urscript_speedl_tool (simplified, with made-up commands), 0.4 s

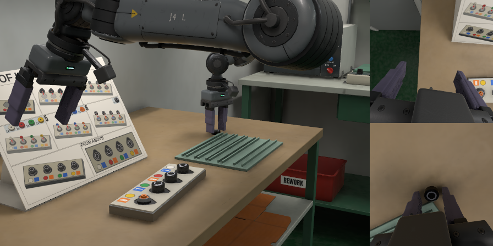R 100 408 1563, -1 100 0, 76 1 65, 41. L -250 202 852, -43 90 11, 58 18 80, 94. Base. Camera 430, 0 24 97, 100 0 0

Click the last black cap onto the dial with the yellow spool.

right: speedl(in_tool([0.000, 0.000, 0.013, 0.00, 0.00, 0.00]), a=5)
right: rq_move(252)
left: speedl(in_tool([0.000, 0.000, 0.000, 0.00, 0.00, 0.00]), a=5)
left: rq_move(0)
set_base([0.000, 0.000, 0.000])
